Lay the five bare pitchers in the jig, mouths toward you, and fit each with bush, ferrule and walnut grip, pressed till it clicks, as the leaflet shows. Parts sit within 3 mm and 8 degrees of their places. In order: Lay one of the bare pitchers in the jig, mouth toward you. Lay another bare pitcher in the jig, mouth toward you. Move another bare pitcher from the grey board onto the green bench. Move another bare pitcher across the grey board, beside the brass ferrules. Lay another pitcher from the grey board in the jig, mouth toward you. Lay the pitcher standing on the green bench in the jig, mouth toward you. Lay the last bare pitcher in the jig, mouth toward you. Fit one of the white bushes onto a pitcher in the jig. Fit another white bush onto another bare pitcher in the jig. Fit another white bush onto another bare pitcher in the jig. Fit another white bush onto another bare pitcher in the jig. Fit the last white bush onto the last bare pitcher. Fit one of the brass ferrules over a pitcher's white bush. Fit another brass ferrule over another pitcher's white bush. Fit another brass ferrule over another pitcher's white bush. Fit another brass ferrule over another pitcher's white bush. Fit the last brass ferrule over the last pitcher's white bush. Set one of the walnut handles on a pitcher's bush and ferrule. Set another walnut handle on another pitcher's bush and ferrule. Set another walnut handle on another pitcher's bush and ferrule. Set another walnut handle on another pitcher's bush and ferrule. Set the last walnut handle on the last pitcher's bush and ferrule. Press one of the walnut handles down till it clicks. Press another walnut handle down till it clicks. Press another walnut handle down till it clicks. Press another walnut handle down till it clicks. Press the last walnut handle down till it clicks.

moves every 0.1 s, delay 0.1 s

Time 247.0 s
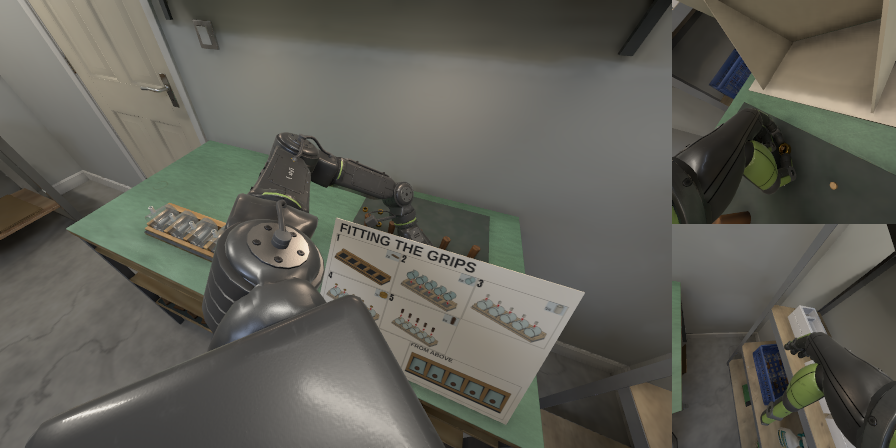C546 R631529238500600500591500542096t515488623i521606624m504606625r487607622l472604602e596518161 L552654353500600500445500583007t518469606i518438608m506456573r490460565l479461559e479569360 E566546

Lt500495498i501506498m500500497r500500497l501499497
Li501506498m500500497r500500497l501500497
Lm500500497r500500497
Lm500500497r500500497l500500498
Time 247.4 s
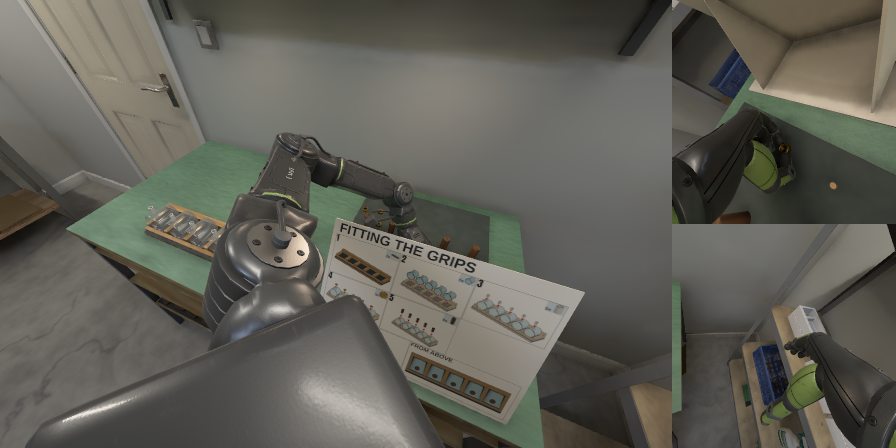C546 R631529238500600500591500542096t515488623i521606624m504606625r487607622l472604602e596518161 L552654353500600500445500583006t518468606i518439608m506456569r490460561l479461555e479569360 E566546

Lm500500497r500500497l500500498
L499497499
L499489499i501506497m500500497r500499497l500499498
L500478499
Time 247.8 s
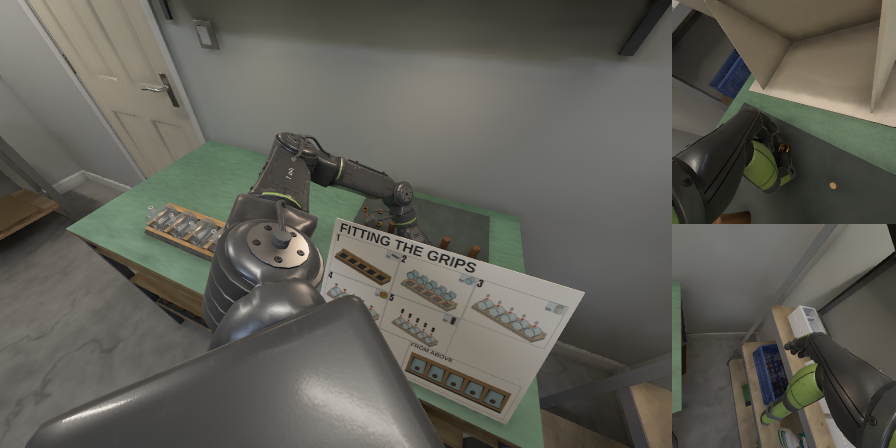C546 R631529238500600499591500542096t515488623i521606624m504606625r487607622l472604602e595518161 L552652352500600500445500583006t518468606i518439608m506456566r490460558l479460553e478568360 E566546

L499464499m500500497
L498453499
L496445501500498501500m500499498r500499499l500499499
L491444505500495503500
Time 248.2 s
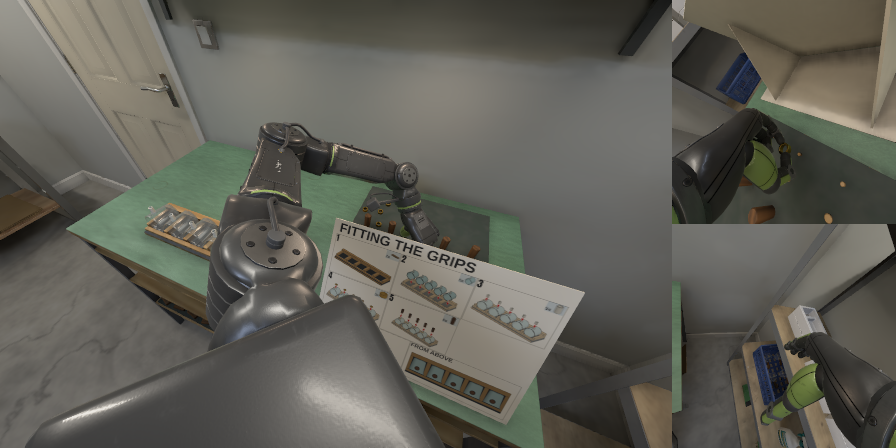C546 R631529238500600499591500542096t515488623i521606624m504606625r487607622l472604602e596518161 L551633353500600500444500583006t518468606i518439608m506456563r490459557l478459552e471562360 E566546

L477457514501489506500
L464472524501482508500r499498499
L457486530501478510500
L453495532501476510500
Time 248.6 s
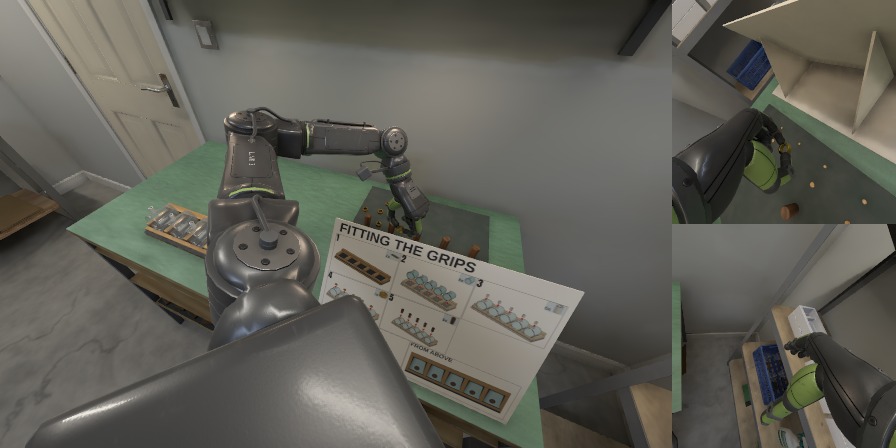C546 R631529238500600500591500542096t515488623i521606624m504606625r487607622l472604602e596518161 L537620363489599500426491566006t518468606i518439608m506455562r490457556l478458551e458556357 E566546

L451499531502475510500
L450499530502475510500
L449499528503475509500e470494485
L448499526503475509500e470495483
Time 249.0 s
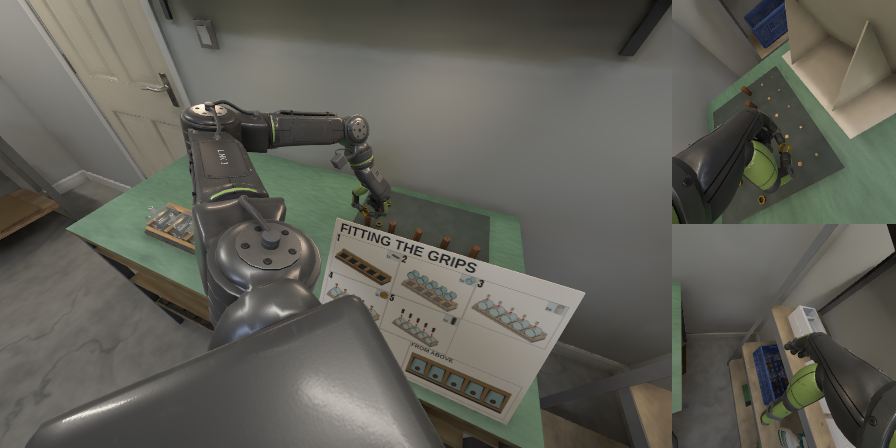C546 R631529238500600500591500542096t515488623i521606624m504606625r487607622l472604602e596518161 L515619376475597496408478533006t518468606i518439608m506455562r490457556l478458551e444551351 E566546

L447499524504475508500e472495482
L446498523504475508500e474491481
L445499520504475507500
L443499517505475506500
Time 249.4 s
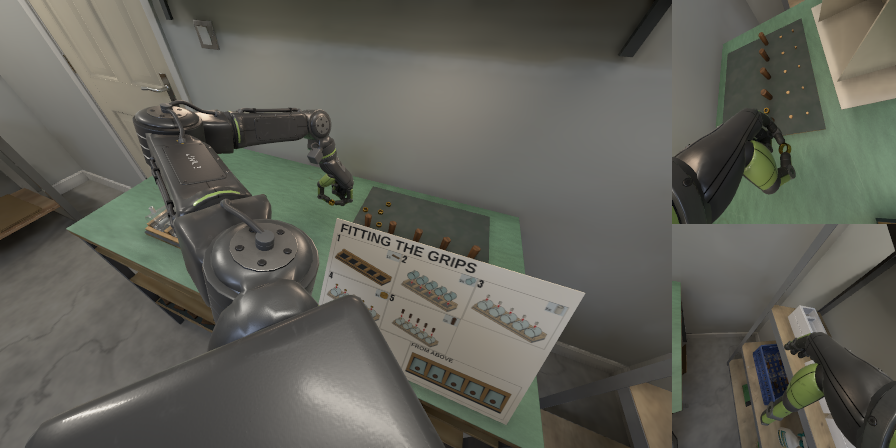C546 R631529238500600499591500542096t515488623i521606624m504606625r487607622l472604602e596518161 L491620386467594490406466495006t518468606i518439608m506455562r490457556l478458551e432549342 E566546

L442498513506475505500
L442498511506475504500
L441498511506476504500
L441498511507476503500
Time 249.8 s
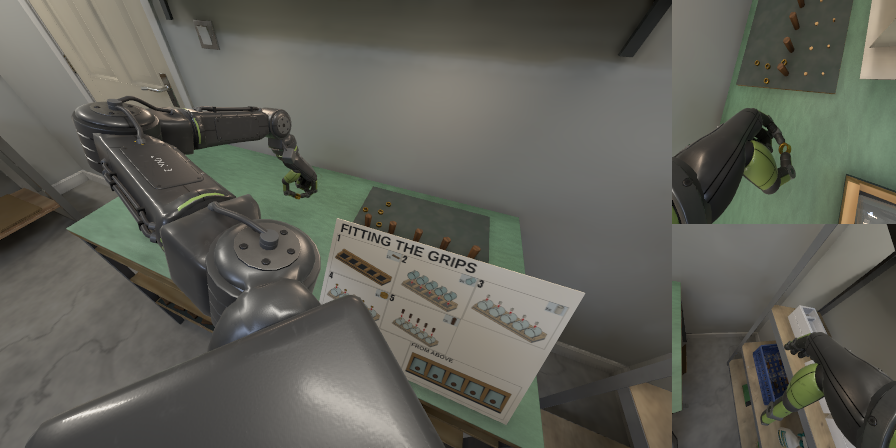C546 R631529238500600500591500542096t515488623i521606624m504606625r487607622l472604602e596518161 L465619392465593485418462457006t518468606i518439608m506455562r490457556l478458551e422543331 E566546

L441499511507476502500
L441498512507476502500e487500481
L441498511507476501500e488501481
L441498509507477500500
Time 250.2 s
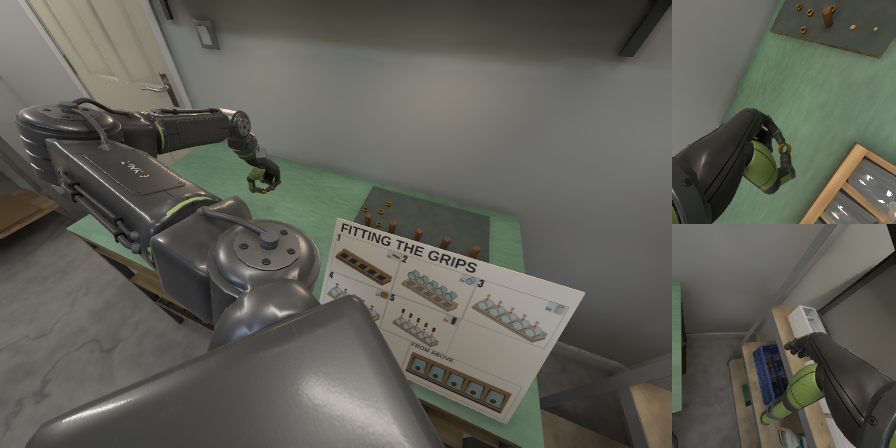C546 R631529238500600500591500542096t515488623i521606624m504606625r487607622l472604602e596518161 L439619397469594482441467427006t518468606i518439608m506455562r490457556l478458551e416542322 E566546

L440498506508477499500
L440498503508477499500
L440498501508477498500
L440498499508478497500
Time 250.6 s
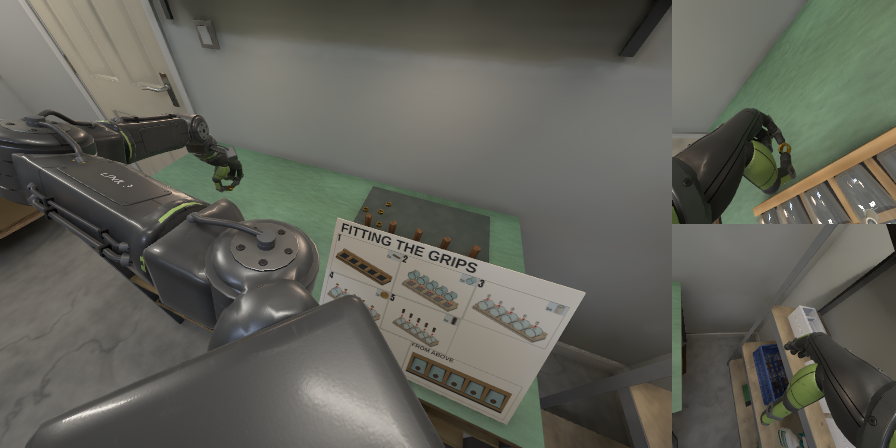C546 R631529238500600500591500542096t515488623i521606624m504606625r487607622l472604602e596518161 L412618399478596484470478407006t518468606i518439608m506455562r490457556l478458551e412543314 E566546

L440498496508479497500
L440498494507479496500
L440498491507479495500
L441498488507480495500
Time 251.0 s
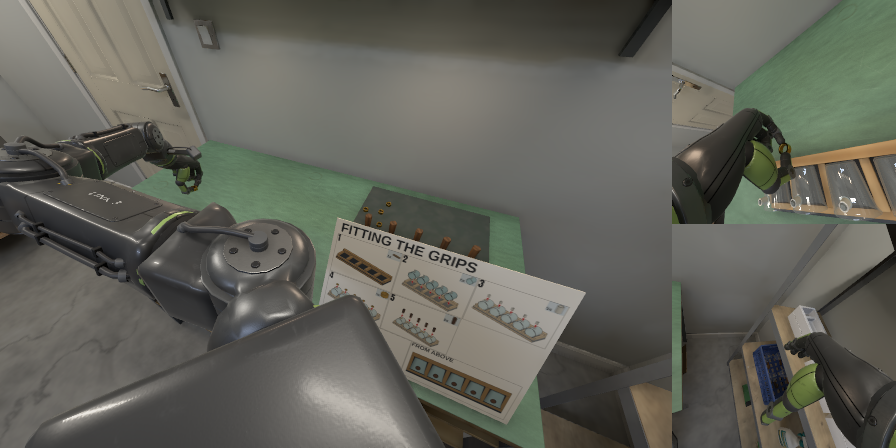C546 R631529238500600500591500542096t515488623i521606624m504606625r487607622l472604602e597518161 L386618397489599489500489401006t518468606i518439608m506455562r490457556l478458551e409550308 E566546

L444498487507482496500
L450498488507483496500
L458499489505486496500
L468500492504489497500
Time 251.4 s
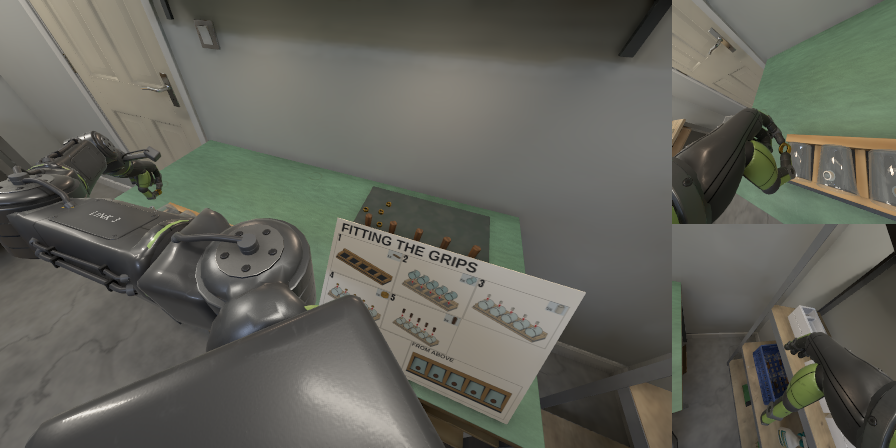C546 R632529238500600500591500542096t515488623i521606624m504606625r487607622l472604602e597518161 L363618392499600497525498403006t518468606i518439608m506455562r490457556l478458551e409558308 E566546

L482503496503493499500
L493505498501497500500
L498504499
L500502499
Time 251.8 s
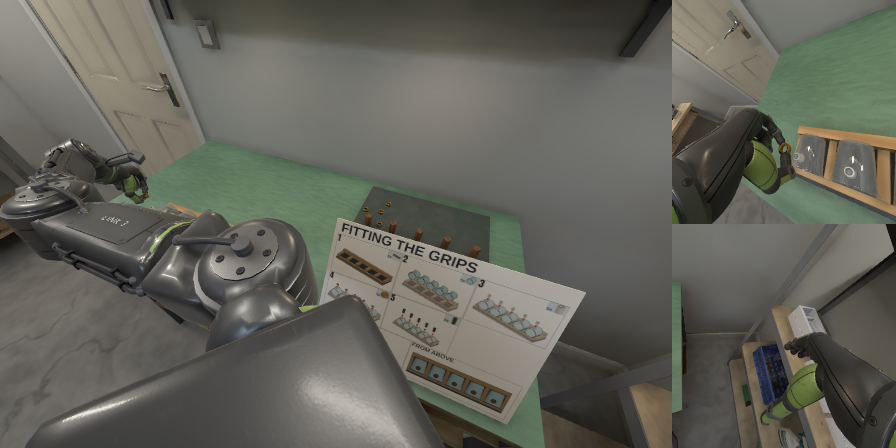C546 R631529238500600500591500542096t515488623i521606624m504606625r487607622l472604602e597518161 L358620391500600500532500405006t518468606i518439608m506455562r490457556l478458551e410561310 E566546

hold
hold
hold
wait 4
L503498500
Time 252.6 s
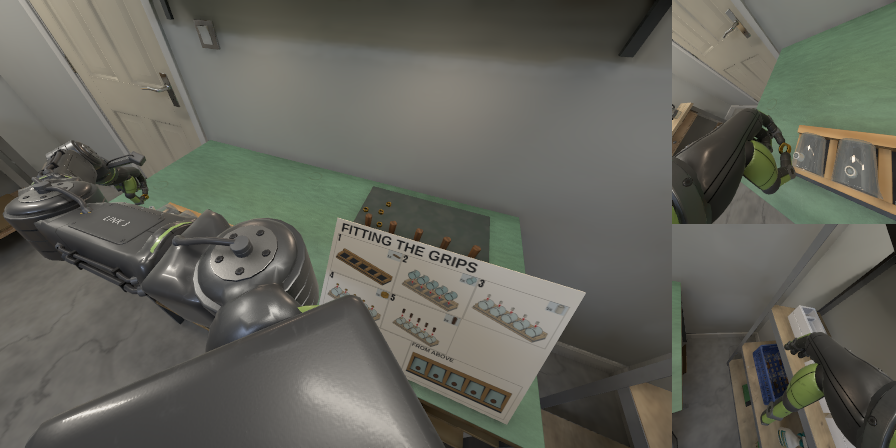C546 R632529238500600500591500542096t515488623i521606624m504606625r487607622l472604602e597518161 L358621391500600500531500405006t518468606i518439608m506455562r490457556l478458551e410561310 E566546

hold
hold
hold
L501500499502500503500
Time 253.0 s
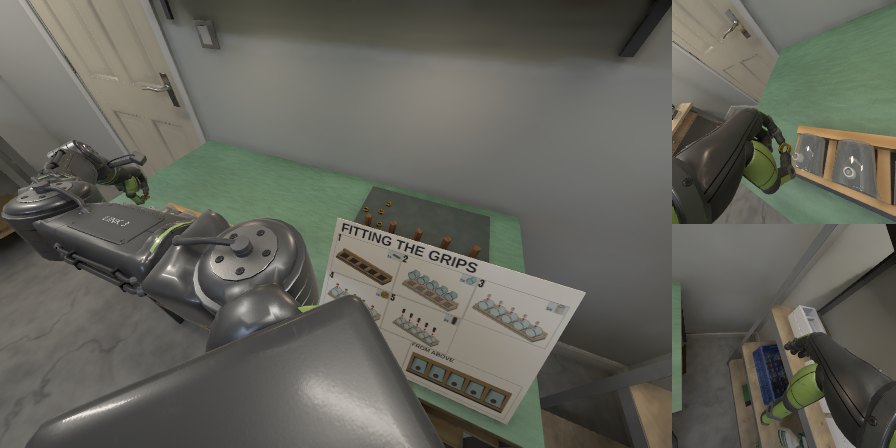C546 R631529238500600500591500542096t515488623i521606624m504606625r487607622l472604602e597518161 L358621391500600500531500405006t518468606i518439608m506455562r490457556l478458551e410561310 E566546

L502501498504500506500e494496483
L502502497506499509500
L503502497507499510500
L503502497506500510500e496484486
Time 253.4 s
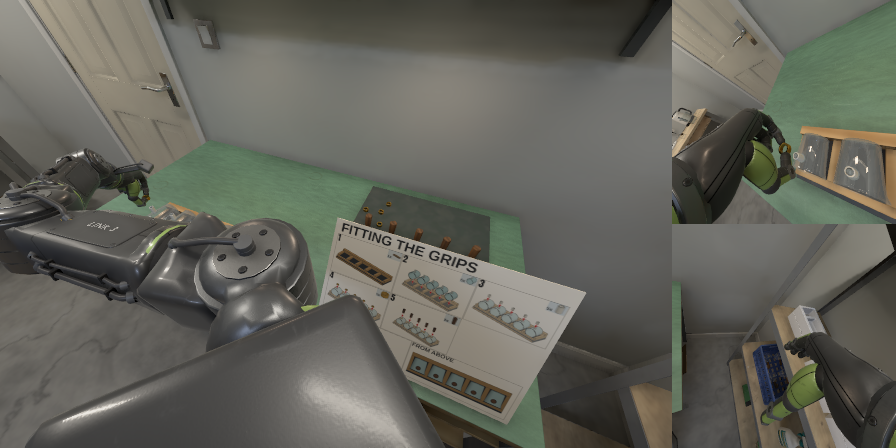C546 R632529238500600500591500542096t515488623i521606624m504606625r487607622l472604602e597518161 L358622391488599507531511406006t518468606i518439608m506455562r490457556l478458551e407559301 E566546

L503503498505500509500e498479495
L503504498504500507500
L502505499503501504500e501492501
L502506499502500502500e501497502
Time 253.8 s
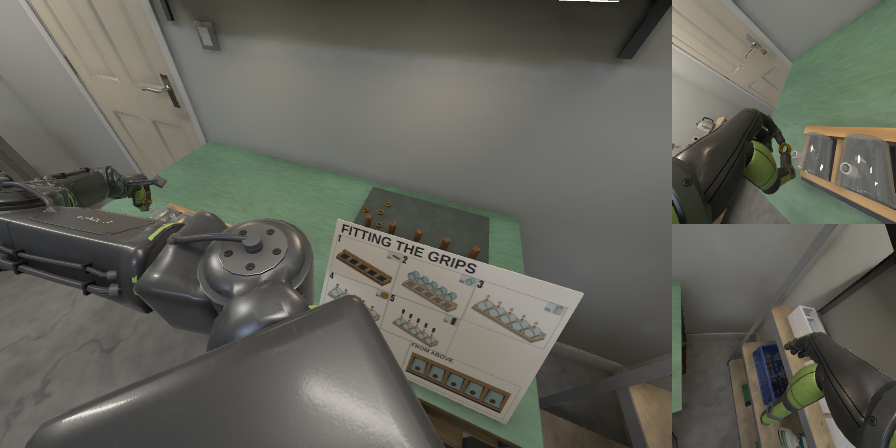C546 R631530238500600500591500542096t515488623i521606624m504606625r487607622l472604602e597519161 L358625390478596514529520406006t518468606i518439608m506455562r490457556l478458551e407553300 E566546

L501506499e500503503
L502504499
hold
hold
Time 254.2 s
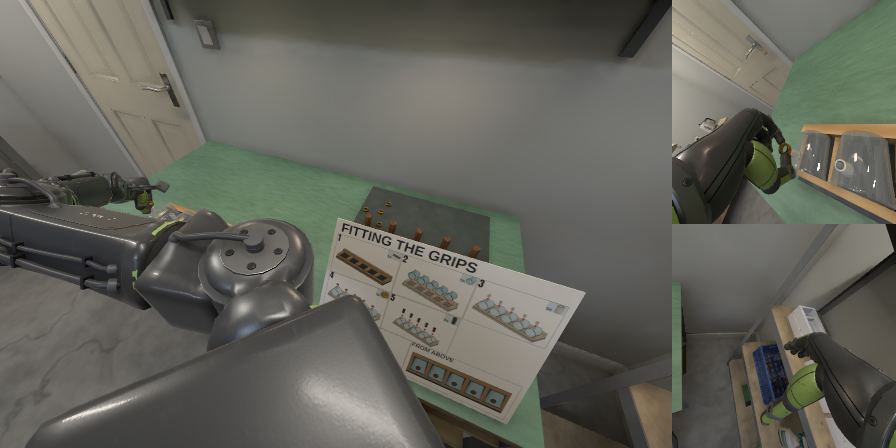C546 R631529238500600500591500542096t515488623i521606624m504606625r487607622l472604602e597518161 L358627390477596514529521407006t518468606i518439608m506455562r490457556l478458551e407552301 E566546

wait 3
L501501499
L502503498
L502503498
L500502499
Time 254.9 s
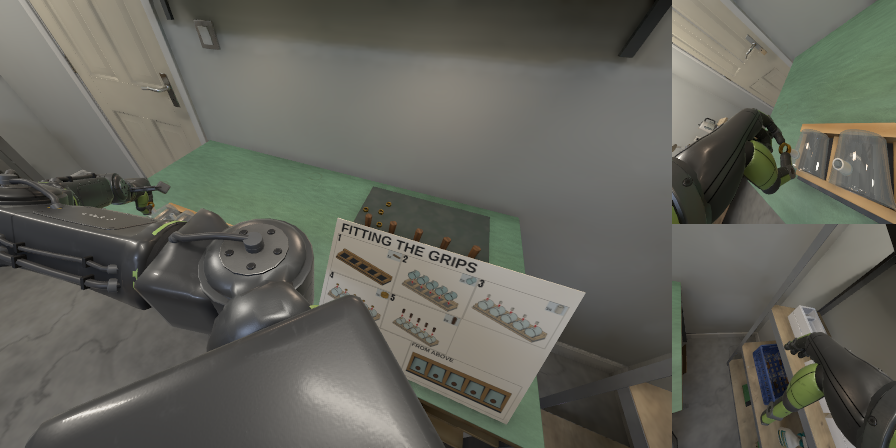C546 R631529238500600500591500542096t515488623i521606624m504606625r487607622l472604602e597518161 L359628390477596514529521407006t518468606i518439608m506455562r490457556l478458551e407553301 E566546

L498501501499500499500
L497500502498500496500
L498501501496500493500t500497499i501507496
L499501500495500491500
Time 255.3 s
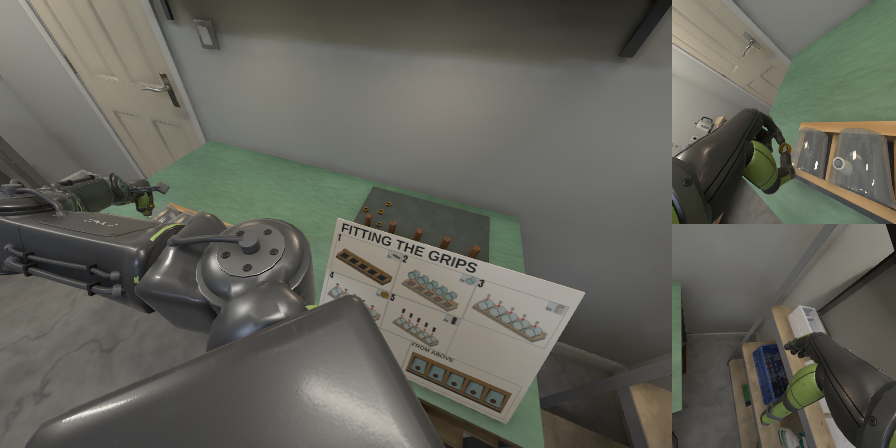C546 R631529238500600500591500542096t515488623i521606624m504606625r487607622l472604602e597518161 L357629390481597512530517406006t518468606i518439608m506455562r490457556l478458551e407560301 E566546

L500501501495501490500
L500501500495501491500
L502501500496500493500
L502500500497500495500
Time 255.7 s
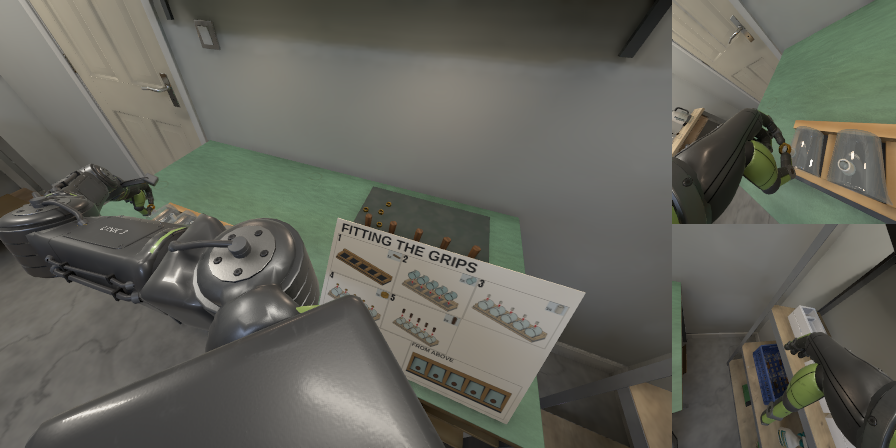C546 R631529238500600500591500542096t515488623i521606624m504606625r487607622l472604602e597518161 L357631390495600504531506405006t518468607i518439608m506455562r490457556l478458551e410565308 E566546

L501500499498500497500
L501499499
hold
hold
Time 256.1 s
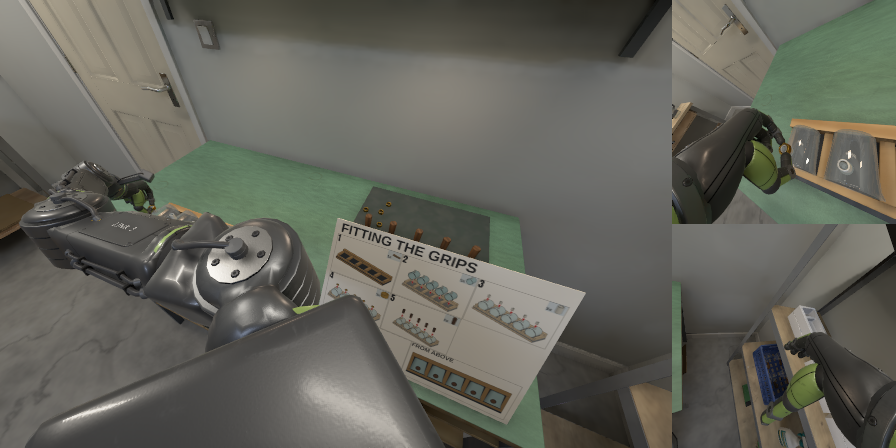C546 R632529238500600500591500542096t515488623i521606624m504606625r487607622l472604602e597518161 L358631390499600502532502405006t518468607i518439608m506455562r490457556l478458551e411566310 E566546

hold
L502501499
L502503499
L501503499
L501503500
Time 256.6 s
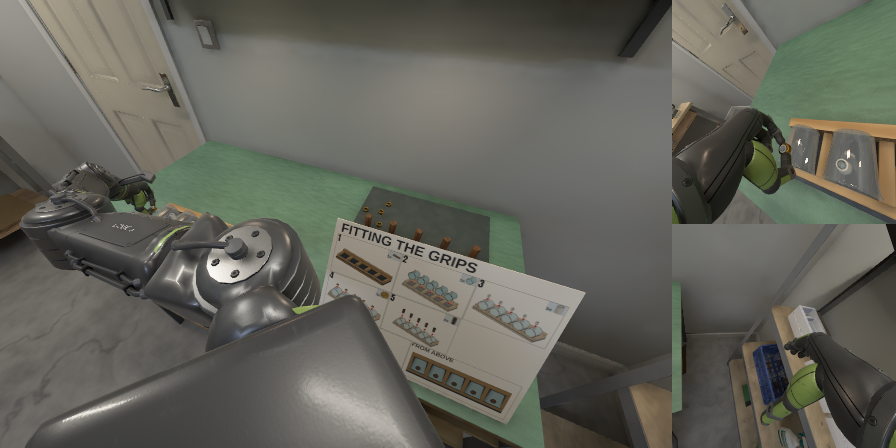C546 R632529238500600500591500542096t515488623i521606624m504606625r487607622l472604602e597518161 L358632390499600502532502405006t518468607i518439608m506455562r490457556l478458551e411567310 E566546

L501502500
L501501500i501505498
Lt500499499i500502499
Lt500501500i500499500
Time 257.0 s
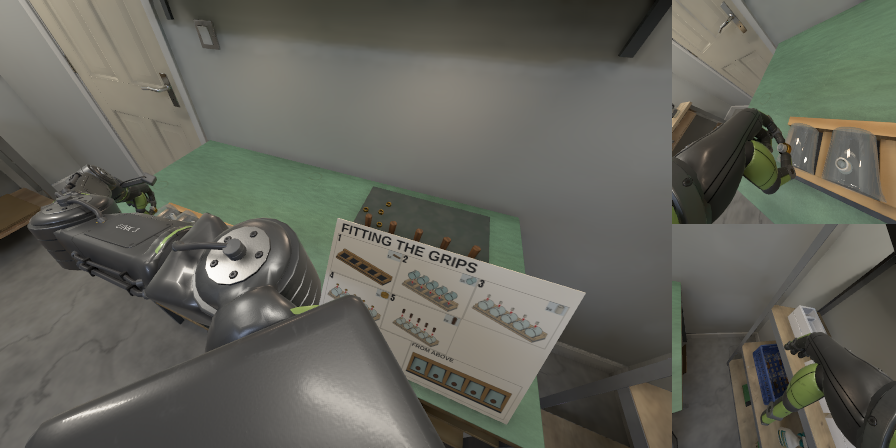C546 R631529238500600500591500542096t515488623i521606624m504606625r487607622l472604602e597518161 L358634390499600502532502405006t518468606i518439608m506455562r490457556l478458551e411568311 E566546

Lt500504501i500497500
Lt500506501i500495500
Lt499508500i499492499m500501505r500502504l500501504
Lt499504499i499495499m500501506r500501504l500501503
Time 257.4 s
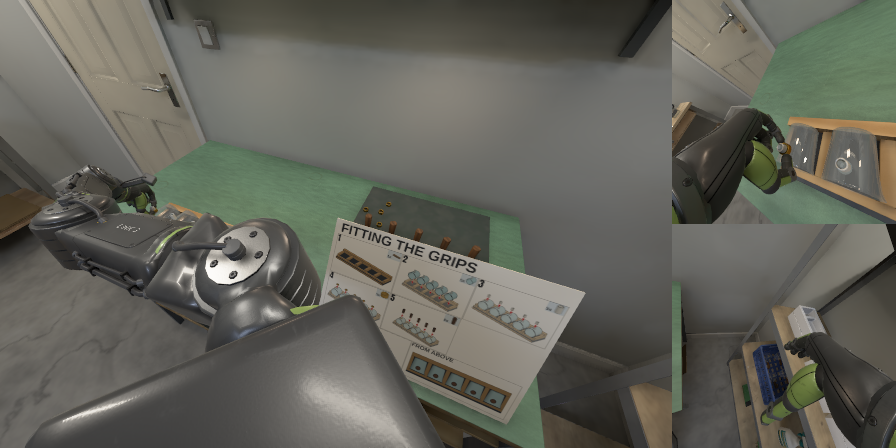C546 R631529238500600500591500542096t515488623i521606624m504606625r487607622l472604602e597518161 L358634390499600502532502405013t518473607i518435608m506455563r490457556l478458551e411568311 E566546

Lt499501499i499498500m500499507r500502507l501502506
Lm500500506r500500504l501501503
Lt500499500m500500505r500500503l500500503
Lm500501504r500500502l500500502
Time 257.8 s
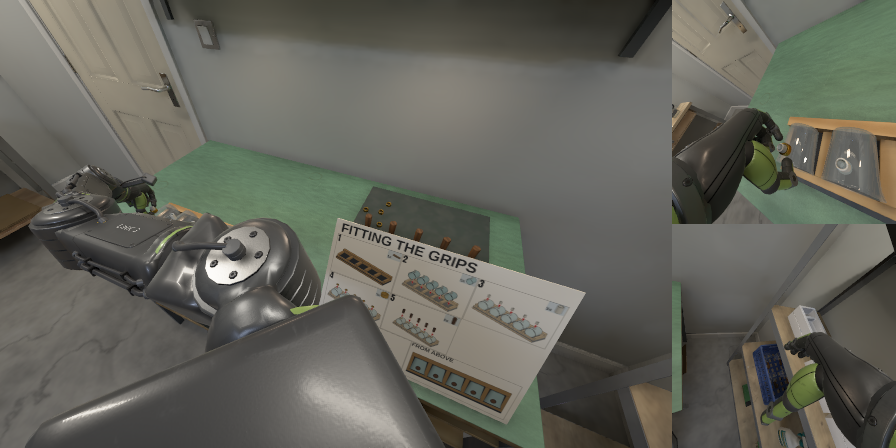C546 R631529238500600500591500542096t515488623i521606624m504606625r487607622l472604602e597518161 L358634390499600502532502405017t517476606i517431608m506456571r490459563l478461557e411568311 E566546

Lr500500502
hold
L501497499r500500501l501500501
L501489499r500501501
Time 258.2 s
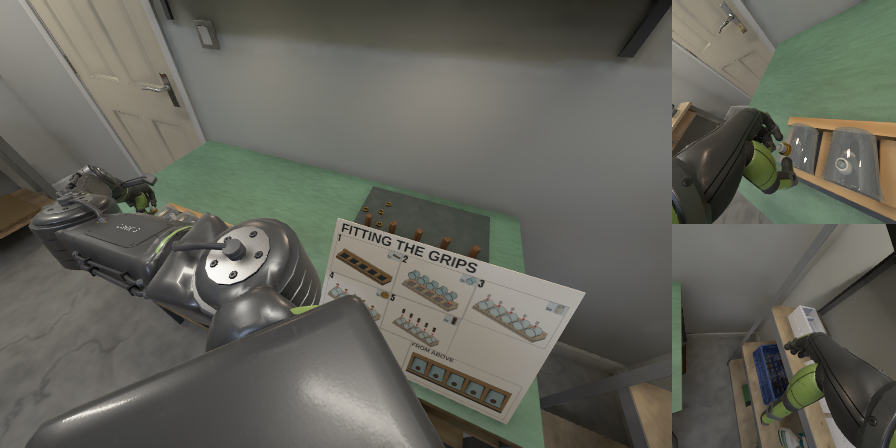C546 R631529238500600500591500542096t515488623i521606624m504606625r487607622l472604602e597518161 L358634390499600502532502405017t517475606i517431608m506457574r490459565l478461559e411568311 E566546

L504480501
L515478508500501500500e496478495
L528482517500502500500
L541491525499503500500
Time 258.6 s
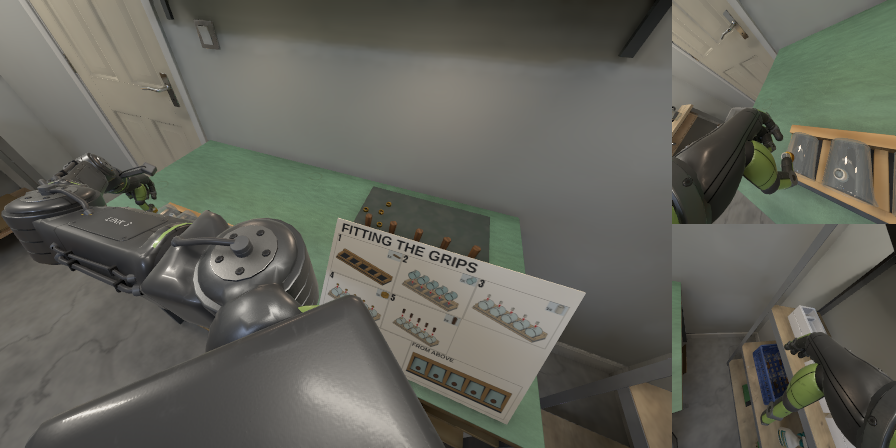C546 R632529238500600500591500542096t515488623i521606624m504606625r487607622l472604602e597518161 L364626394499600502530502405016t517475606i517431608m506457574r490460566l479461559e410559309 E566546

L550497530499503500500
L553500531499503501500
L553500529498503502500e512476524
L555499527498503502500e516474529
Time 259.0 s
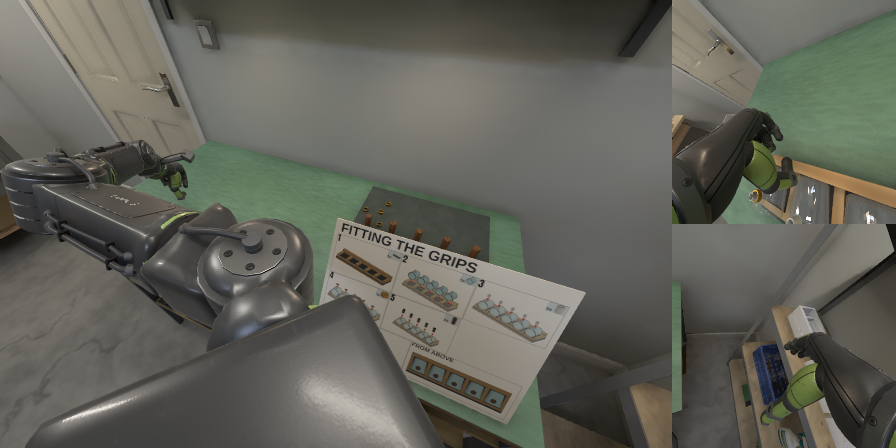C546 R631529238500600500591500542096t515488623i521606624m504606625r487607622l472604602e597518161 L386626408497600500526500403016t517475606i517431608m506457574r490460566l479461559e413551317 E566546

L556499524498503502500
L557500521498503502500
L557500519498502502500
L559501517498501503500
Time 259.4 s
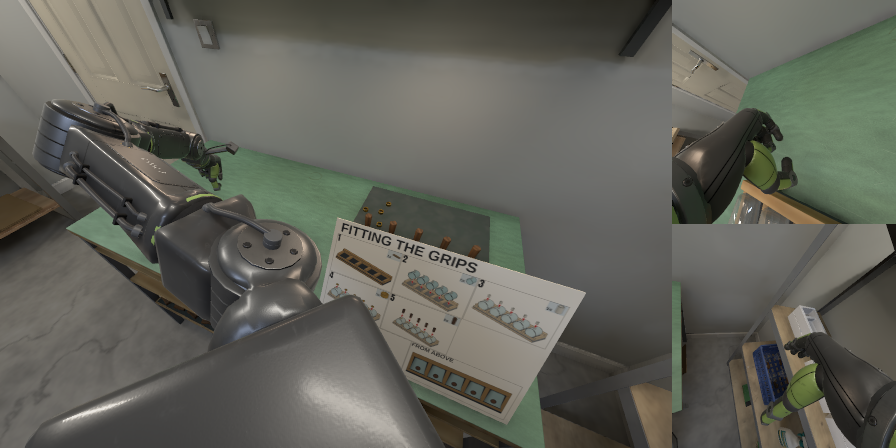C546 R632529237500600500591500542096t515488623i521606624m504606625r487607622l472604602e596518161 L410626418494600497521498402016t517475606i517431608m506457574r490460566l479461559e422540330 E566546

L559501514498501503500
L560501511498501502500
L560500508499500502500
L560500505499500502500
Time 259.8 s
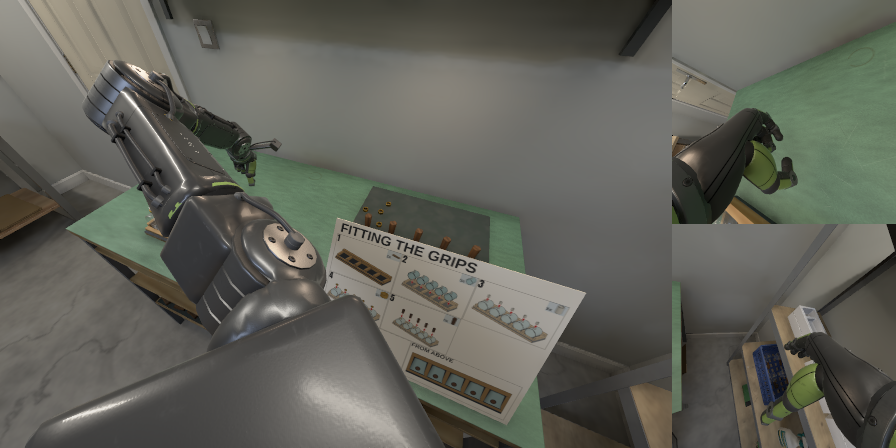C546 R631529237500600499591500542096t515488623i521606624m504606625r487607622l472604602e596518161 L436627423489599494520496402016t517475606i517431608m506457574r490460566l479461559e434534341 E566546

L559500503500499502500
L559500501
L560500498500499501500
L560500496501499501500
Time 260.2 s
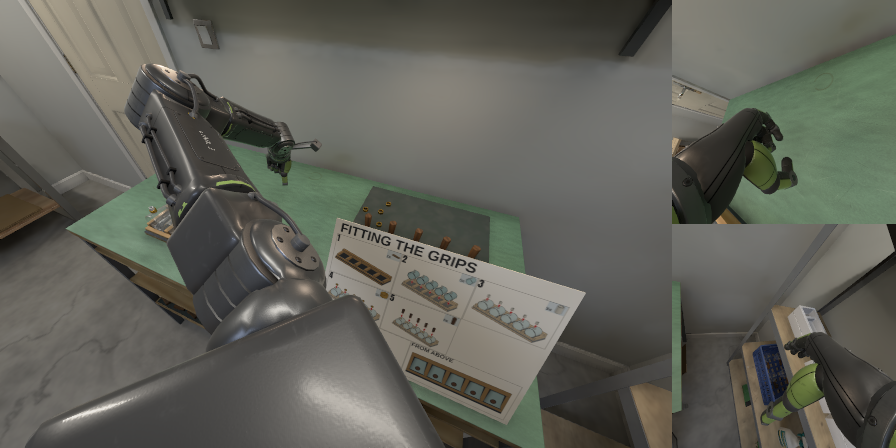C546 R631529237500600499591500542096t515488623i521606624m504606625r487607622l472604602e596518161 L463628424487599493522496402016t517475606i517431608m506457574r490460566l479461559e441539347 E566546

L559500494501499500500
L558500492502498498500
L558500490502498497500
L558500488502498497500
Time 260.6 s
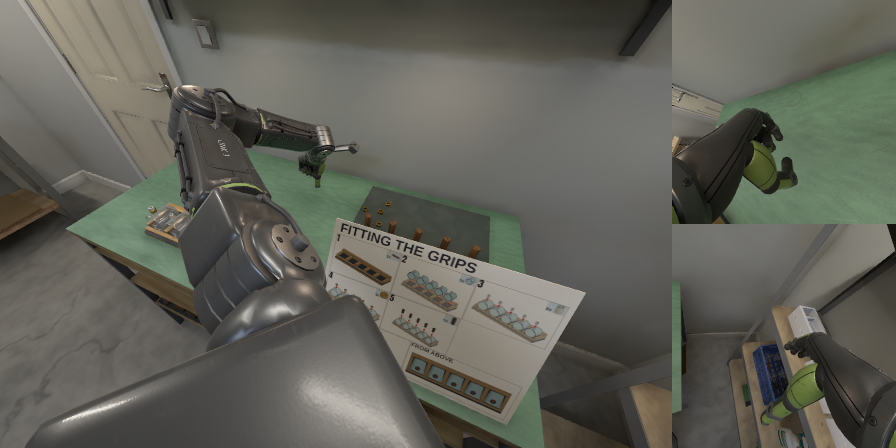C546 R631529237500600499591500542096t515488623i521606624m504606625r487607622l472604602e596518161 L489629422489599496524498403016t517475606i517431608m506457574r490460566l479461559e448548353 E566546

L558500487502497496500
L557500486502496495500
L555503485502496495500
L546512486502497495500
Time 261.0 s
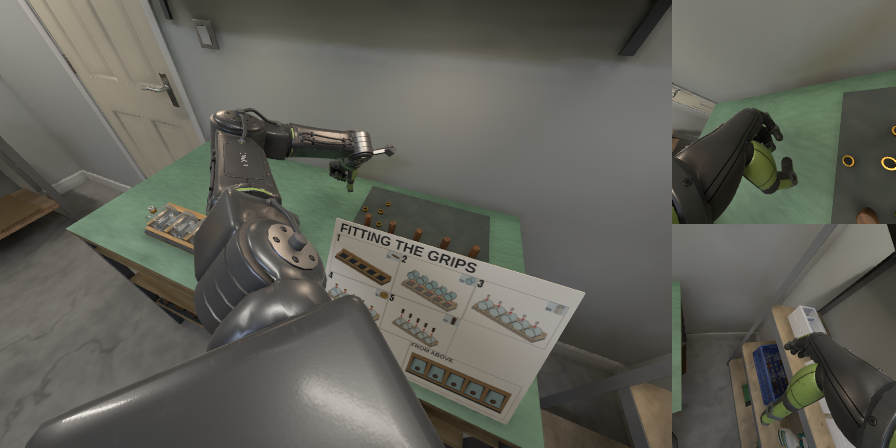C546 R631529237500600499591500542096t515488623i521606624m504606625r487607622l472604602e596518161 L514630416495600498529500404016t517475606i517431608m506457574r490460566l479461559e459559357 E566546

L536521489502498496500
L521527493501498497500e520516503
L510529496
L503522499
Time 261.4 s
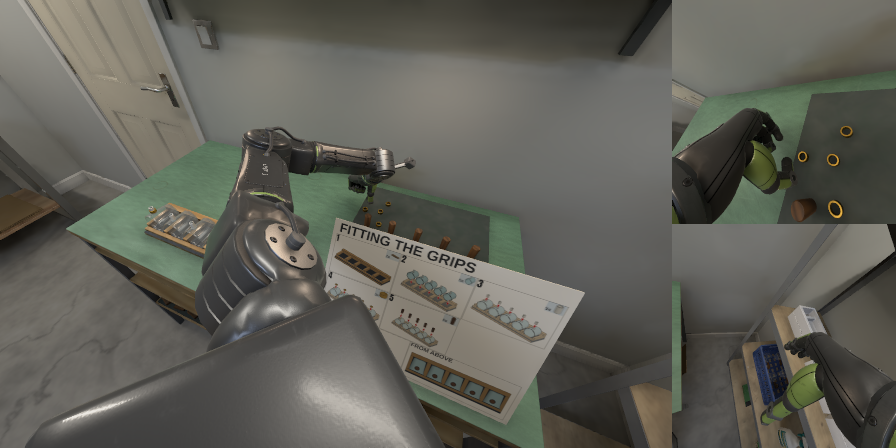C546 R631529238500600499591500542096t515488623i521606624m504606625r487607622l472604602e596518161 L525642414500600500532500405016t517475606i517431608m506457574r490460566l479461559e468567359 E566546

L500514498
L499506498
L499502499
L499500499
